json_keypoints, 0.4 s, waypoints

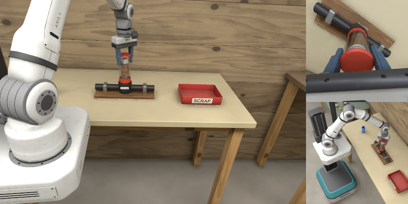R 306 486 177, 0 0 -100, -83 -56 0, 56. Base. Camera 303 -510 552, 13 85 -52, 99 -12 5
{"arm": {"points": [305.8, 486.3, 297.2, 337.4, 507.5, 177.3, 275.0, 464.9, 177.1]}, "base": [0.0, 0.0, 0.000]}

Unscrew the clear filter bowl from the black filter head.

{"arm": {"points": [307.3, 487.7, 297.2, 307.4, 520.6, 177.2, 305.7, 454.7, 177.2]}, "base": [0.2, 0.0, 0.000]}
